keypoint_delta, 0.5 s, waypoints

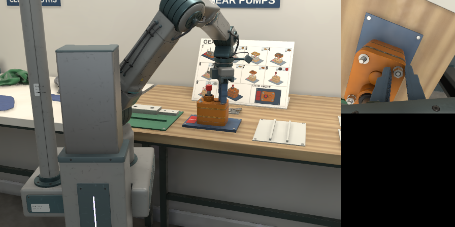R 184 387 1360, 0 100 0, 13 0 -99, 20. Camera 492, 0 31 95, 100 1 0

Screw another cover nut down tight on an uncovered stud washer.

R501501500466499470533499530
